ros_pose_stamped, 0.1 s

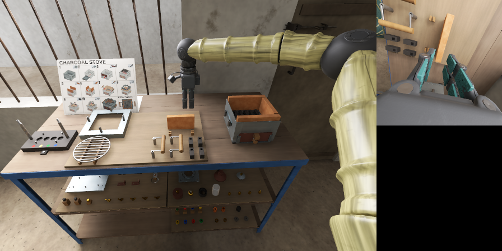R 842 -120 168, 0 0 -100, 99 -13 0, 30. Base. Head -9 39. Camera 135 -13 619, 76 -12 -64, -15 -99 0
pose: {position: {x: 0.8417, y: -0.1198, z: 0.1684}, orientation: {x: -0.753, y: -0.658, z: 0.000, w: 0.002}}
gripper: {position: 0.0299}
base: {forward: 0.0000, left: 0.0000, turn_left: 0.000}
head: {pan: -0.151, tilt: 0.689}

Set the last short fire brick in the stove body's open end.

pose: {position: {x: 0.8469, y: -0.0898, z: 0.1499}, orientation: {x: -0.738, y: -0.675, z: -0.003, w: -0.002}}
head: {pan: -0.148, tilt: 0.689}
